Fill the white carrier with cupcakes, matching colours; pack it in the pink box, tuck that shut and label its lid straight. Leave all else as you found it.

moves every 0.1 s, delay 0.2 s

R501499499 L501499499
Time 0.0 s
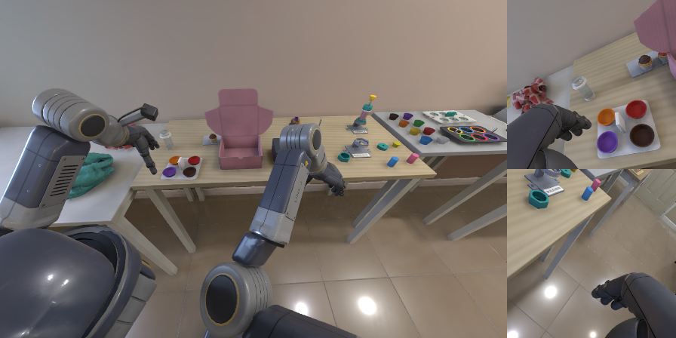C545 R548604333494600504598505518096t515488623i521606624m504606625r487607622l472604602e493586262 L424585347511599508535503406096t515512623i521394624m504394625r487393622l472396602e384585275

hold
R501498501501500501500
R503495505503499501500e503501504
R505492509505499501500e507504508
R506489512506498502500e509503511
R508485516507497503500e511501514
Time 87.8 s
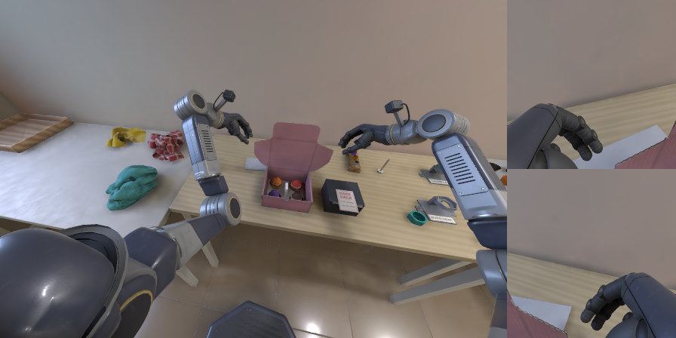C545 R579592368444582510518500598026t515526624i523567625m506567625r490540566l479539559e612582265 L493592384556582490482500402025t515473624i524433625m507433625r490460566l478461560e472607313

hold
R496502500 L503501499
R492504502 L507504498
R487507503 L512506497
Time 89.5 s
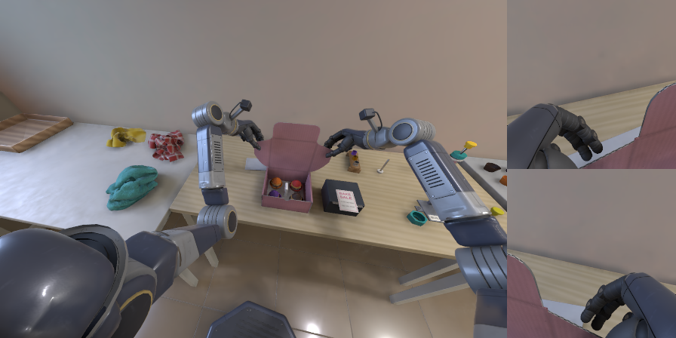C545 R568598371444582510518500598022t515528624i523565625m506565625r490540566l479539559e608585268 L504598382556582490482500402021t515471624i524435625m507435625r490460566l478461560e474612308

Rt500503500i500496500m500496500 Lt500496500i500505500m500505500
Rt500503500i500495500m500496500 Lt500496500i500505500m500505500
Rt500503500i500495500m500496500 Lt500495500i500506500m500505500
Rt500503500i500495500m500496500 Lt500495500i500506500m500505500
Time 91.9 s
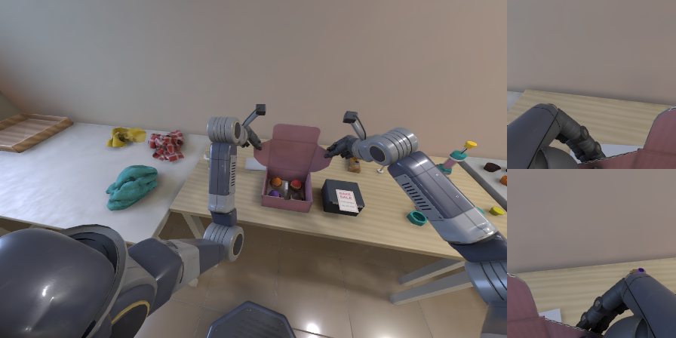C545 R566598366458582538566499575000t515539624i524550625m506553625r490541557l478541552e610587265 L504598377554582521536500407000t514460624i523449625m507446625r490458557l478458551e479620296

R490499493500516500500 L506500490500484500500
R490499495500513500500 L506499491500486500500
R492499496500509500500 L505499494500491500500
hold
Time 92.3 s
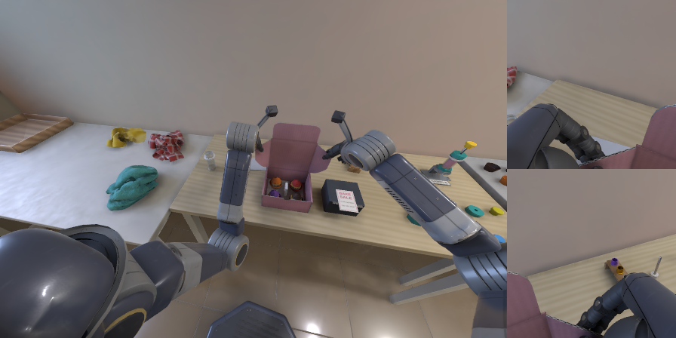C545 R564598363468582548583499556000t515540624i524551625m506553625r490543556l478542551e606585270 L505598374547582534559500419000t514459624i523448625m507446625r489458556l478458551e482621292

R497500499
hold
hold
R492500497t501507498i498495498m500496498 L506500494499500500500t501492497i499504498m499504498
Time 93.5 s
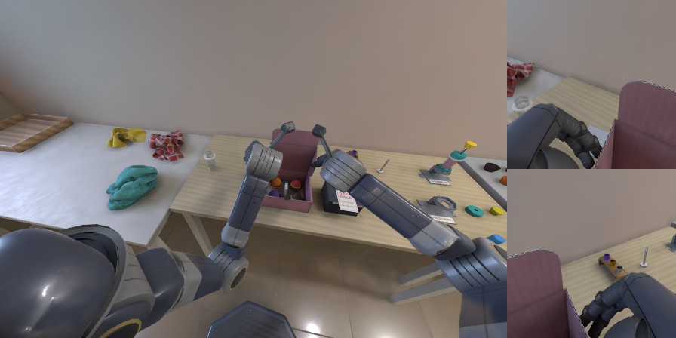C545 R554602355473576559586492550010t516533624i525559627m506556625r490543556l478542551e605591269 L512602362545576546564508424010t516466624i523439627m506442625r489458556l478458551e478628280

R494521482508499498500i499494498e503520480 L499521482508502499500t498496499i500507498
R494522484508498499500i500493498e503519479 L500522483508501499500t499499500i500505498r501502510l501503509
R494523486508498499500t498501500i499495498r501497510l501497508e502519479 L501523485508502499500t500495499i500505498m500501499r501502509l501503508
R495523488508499498500t499505499m500498499r501497509e500517480 L501524488508502499500t501491498i499507498m500503499r500501504l501501504
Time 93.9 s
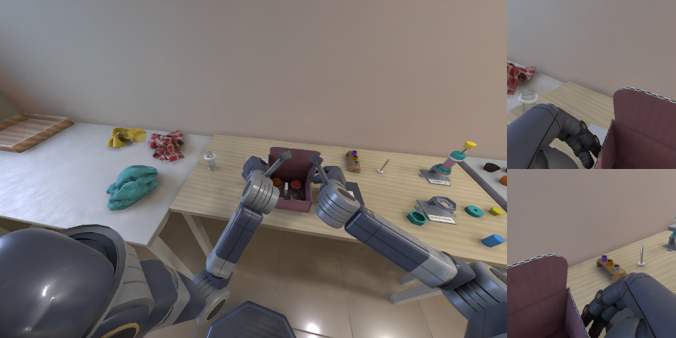C545 R552610348475568569586483548010t516533624i525559626m506556625r490543556l478542551e607599261 L511609355547568556565517426010t515467624i524440626m506442625r490459558l478459553e465636267

R495523490508499498500t500510498i498493498m500496499r500499504l501499503e499515482 L501523490508501499500t500489497i499508498m500504499r500500497l501499498
R495520492507499499500t501510497r500500497l501501497e499512485 L502521491507502499500t500490497r500500497
R496518495505498499500m500498499r500500497l501501497 L502519494505502499500t500493498m500501500r500500497l500500498
R497515497504498499500t500504499i499493498m500501500r500500497l500500498 L502516496504502500500t499497499i499508498m500499500r500500497l500500498
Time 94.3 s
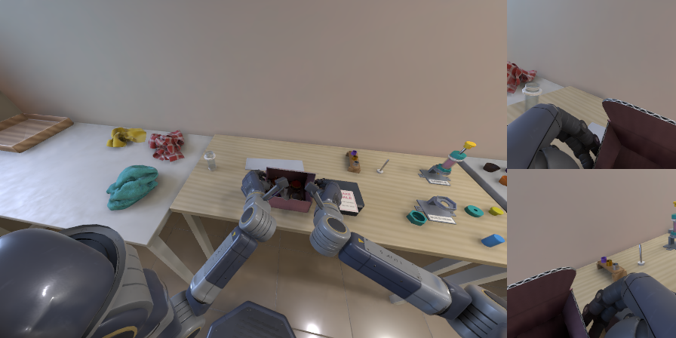C545 R551618344476559577586475545006t516535624i524560626m506553624r490541562l479539556e606606253 L510618351549559564565525428006t517463624i524438626m506446624r490460561l479460556e452637256

R497513497503499499500t499501500i499494498r500501497l500500498 L503513496503502500500t498499500i499507498m500498501l500500498
Rt498500500m500502501r500501498l500501498 L503508497t498500500i499506498m500497501r500499499l500499499
Rt498500500i499495499m500502501r499501500l500501500 L502504499t498500500
Rt498500500m500502501r499500502 Li500504499r500499502l500500501
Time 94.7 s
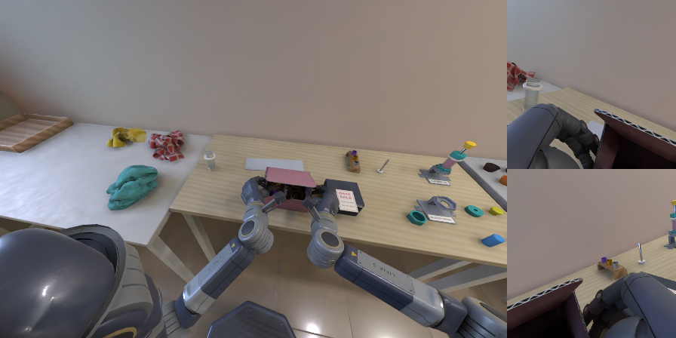C545 R551623343477555580585472544008t516534624i524560626m506554624r490541559l479540553e606609249 L510622350550555567565528429009t517465624i524439626m506444624r490460559l479460553e448637252

Ri500496499r500500503l500500502 L502502499t498499499m500499500r500500503l500501502
Ri500497499l500499502 Ll500501503
Rt499501499i500498499 Li500503499l500500501
Rt500501500i500499500r500500499l500500499 Lt500499500i500501500r500500499l500500499
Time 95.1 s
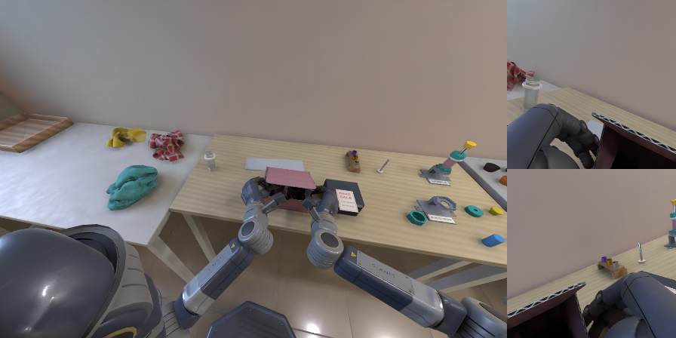C545 R551623343476555580585472544010t516533624i524559626m506556625r490541561l478540556e606609249 L510622350550555567565528429011t516467624i524439626m506443625r490459562l478460556e448637252

Rt500499500i500501500 Lt500501500i500499500r500500498
Rt500498500i500502500m500502500 Lt500502500i500498500m500498500l500500499
Rt500496500i499503500m500504500 Lt500504500i500497500m500496500
R499501500t500495500i499504500m500505500 Lt500505500i500496500m500495500
Rt499495500i500508499m500509500r500500502l500500502 Lt499505500i500494499m500493500r500500502l501500502
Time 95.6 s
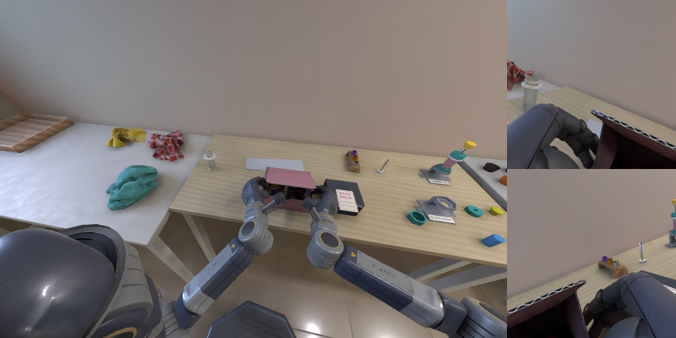C545 R551623343476556580585472545015t516531624i524562626m506558625r490541560l478540554e606609249 L511623350550556566564527428015t517469624i524436626m506441624r490459560l478460555e448637252

Rt499497500r500499503l501499504 Lm500494501r500499503
Rt499499500i500505499r500498503 Lr499500504
Ri500500499r500499503 Lt499501500i499500499l500500502
R500499498i500498500l500500502 L499500498t499500500m500499500
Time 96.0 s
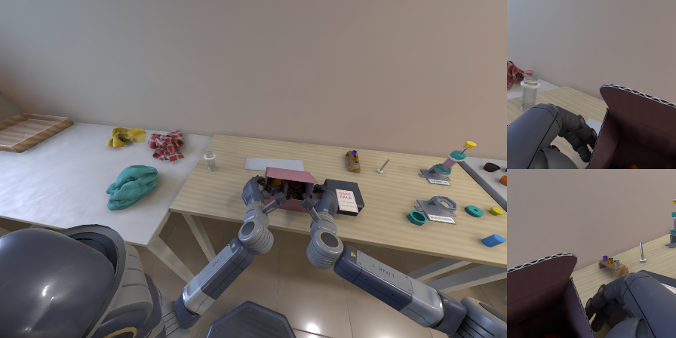C545 R551623343476556579585472545027t515526624i524570625m506566625r490540563l479539558e606609249 L511623350550556566564527428027t516474624i524430625m506434625r490459563l479460556e448637252

R502499494 L496499495i500502500r500500502l500500502
R504498489r500501501 L492497491
R508496483i500499500 L487495487i500502500
R512493480r500500501e514491483 L482494485i500501500r500501501l500501501
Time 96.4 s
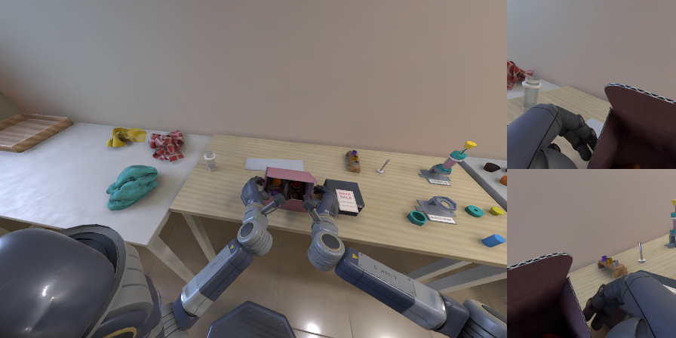C545 R552623340476556579585472545026t515526624i524568625m506567625r490540565l479539560e607608247 L509623348550556566564527428026t515474624i524431625m506433625r490459565l478460559e446637250

R518488481e518485480 L475489489
R523485485e519483477 L472485494
R519488490 L478487497l501500500
R512492494 L486492499
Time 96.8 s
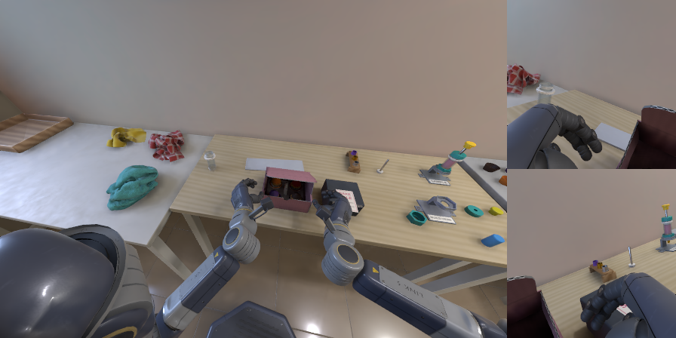C545 R559618333476556579585472545026t515526624i524568625m506567625r490540566l479539560e614603238 L499618344550556566564527428026t515474624i524432625m506433625r490460566l478461560e439635244

R506496498 L493496500
R502498499 L497498500
hold
hold
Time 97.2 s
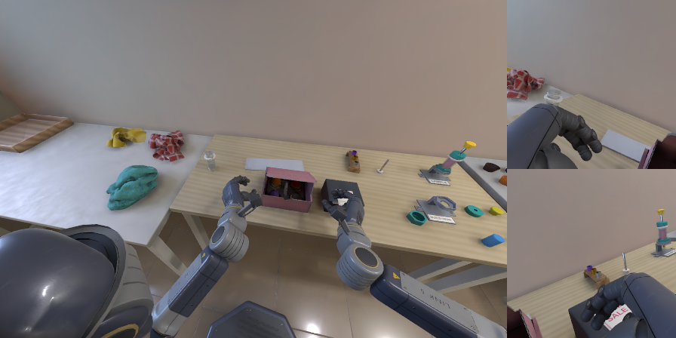C545 R563616331476556579585472545026t515526624i524568625m506567625r490540566l479539560e616601235 L495616344550556566564527428026t515474624i524432625m506433625r490460566l479461560e438635243

hold
hold
R499499500
hold
R499500500
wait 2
R499499499
R498499499500499499500 L498500502498501499500t500509500i500491500m500491500
R495498497501499498500 L497500507495502497500t500517500i500483500m500483500
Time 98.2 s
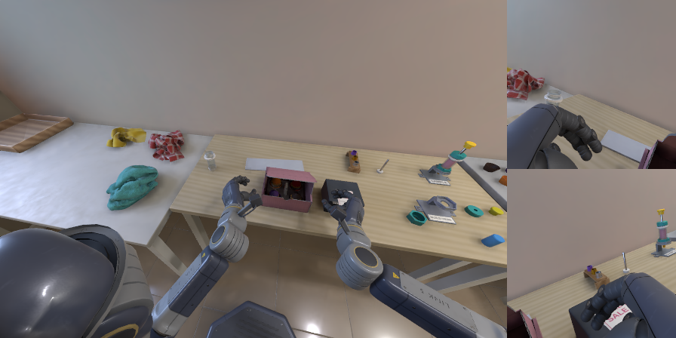C545 R563616332476556579585472545026t515526624i524568625m506567625r490540566l479539560e616601235 L495616344550556566564527428026t515474624i524432625m506433625r490460566l479461560e438635243

R491497495502498496500 L497500512491504496500t500518500i500482500m500482500
R486495493502496494500 L496500516488506494500
R482494491502494491500e501496510 L497499518486508493500t500506500
R479493489503494490500e500495513 L499500518485508493500
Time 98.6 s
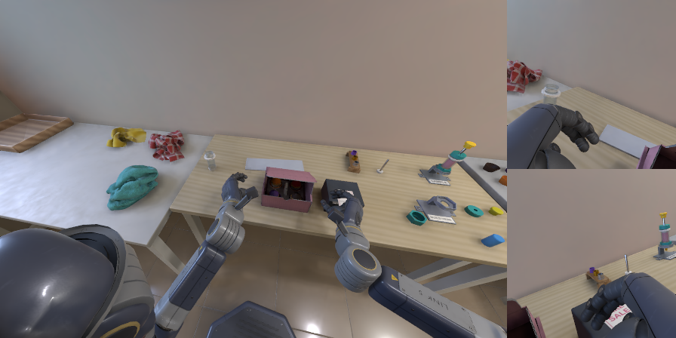C545 R560615330476556580582468547026t515526624i524568625m506567625r490540566l479539560e616601236 L495616348556560557561517423060t515490624i524415625m506415625r490460566l479461560e445636247

R477492488503494490500 L501501518486508493500
R477492489503493489500 L502500518486508493500
R477492490503493489500 L503500518486508493500
R477491490504493489500 L504501518486508493500
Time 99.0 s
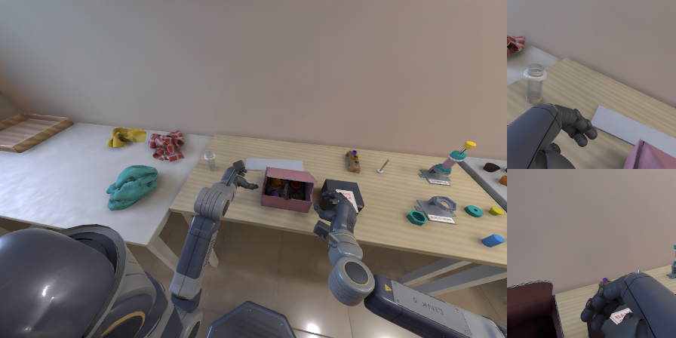C545 R551612326477556580571454553026t515526624i524568625m506567625r490540566l479539560e615600242 L495617355568563536552493415066t515494624i524413625m506413625r490460566l479461560e458637261

R477490491504493490500 L504502518485508493500
R478489492503493490500e493496520 L504501518485508493500
R478489494503493489500e492495522 L504501518486508493500
R478487497503494489500e492497522 L505502518486507493500
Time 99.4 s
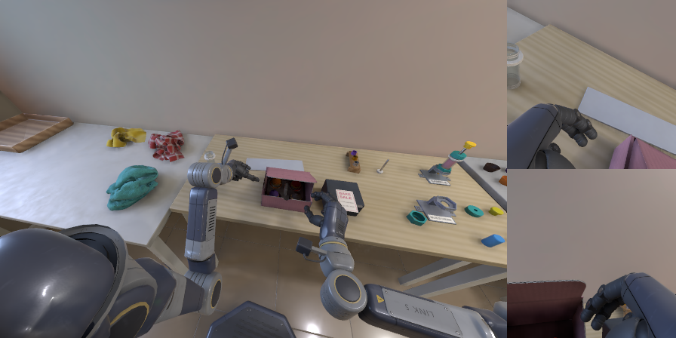C545 R541608322478555580557441557026t515526624i524568625m506567625r490540566l479539560e613599250 L498618363578561513539468414066t515494624i524413625m506413625r490460566l479461560e467632279

R479486499503494490500 L506502518486507493500
R480485502503493490500 L506502518486508493500
R481485505504493489500 L506502517486508493500
R482484508504493489500 L507503517486507494500
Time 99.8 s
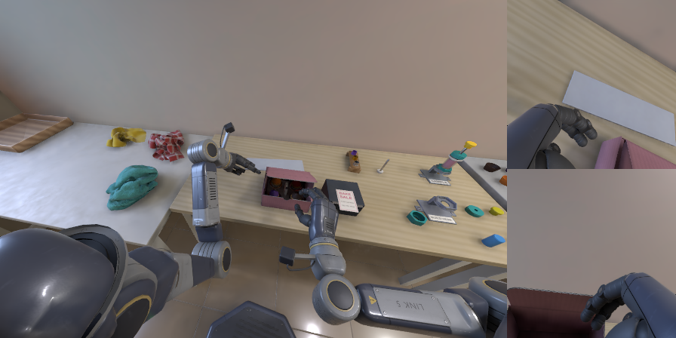C545 R532603321479556581540430559026t515526624i524568625m506567625r490540566l479539560e609597259 L501618370585552490524446419066t515494624i524413625m506413625r490460566l479461560e471624294

R484484510503493490500e497482518 L507503517486507494500
R484484511503493490500 L508503516486507493500
R487487513503494491500 L509504515486508493500
R491493515503495492500 L510505516486508493500
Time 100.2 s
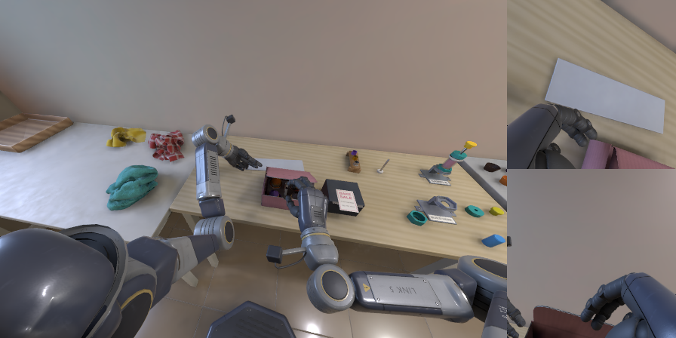C545 R524596325480555581522422558026t515526624i524568625m506567625r490540566l479539560e607590267 L504619377587538469508427432066t515494624i524413625m506413625r490460566l479461560e471614307

R495499514502497495500 L514503512488506494500
R499504512 L521503506491504496500
R501507509 L525502499494503498500
R503508509 L527501494
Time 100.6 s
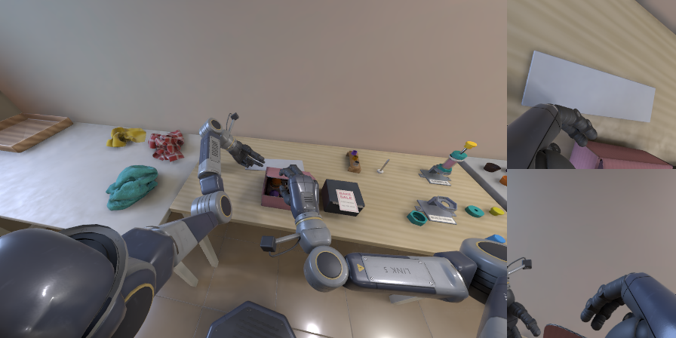C545 R521594331480554582510418557026t515526624i524568625m506567625r490540566l479539560e607587269 L510620383586522454493415447066t515494624i524413625m506413625r490460566l479461560e470603316

R503507509e502497500 L521501492
R502505507 L510502490
R500503504 L503501492
L500500495
